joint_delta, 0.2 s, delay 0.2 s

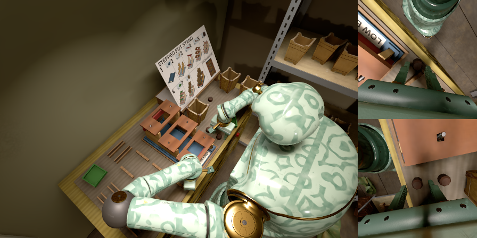R joints 47 42 -63 137 108 -137 -138, 309 -157 848, -1 0 -100, 100 2 -1, 55. L joints 105 35 -126 140 89 -78 163, 288 151 849, 0 0 -100, -54 84 0, 40. Torso joints 295. Base. Camera 148 371 1739, 37 -44 -82, -79 -61 -3

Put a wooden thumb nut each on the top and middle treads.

R456494511482443517461500 L466496489480459506495500 B500500500
